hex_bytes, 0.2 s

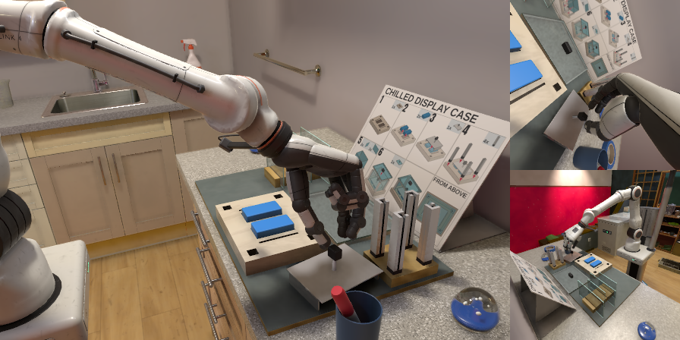R 120 399 580, 22 91 -36, 87 0 50, 30, tips 21 41 177, 33 92 178, 9 93 178, -14 57 94, -30 55 85. Base. Camera 1430, -2 42 91, 100 6 0

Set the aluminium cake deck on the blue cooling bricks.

8527FD8B2800800800CA78028248028007EB8008007E9803800800800800800800800800800
